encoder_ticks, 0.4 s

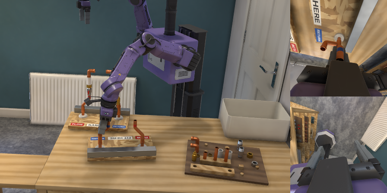R joints 163 -16 -48 88 60 -112 -7, 421 -410 423, 0 0 -100, 0 -100 0, 94. L joints 117 -5 -44 68 78 -72 132, 628 422 119, 19 -8 -98, 36 93 0, 13. Torso joints 692. Base. Camera 1100 1671 878, -44 -80 -41, -89 46 4
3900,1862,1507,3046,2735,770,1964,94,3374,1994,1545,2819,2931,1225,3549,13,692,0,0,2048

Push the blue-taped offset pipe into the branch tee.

3896,1862,1510,3041,2737,767,1970,94,3357,2002,1550,2808,2931,1238,3549,0,691,0,0,2048
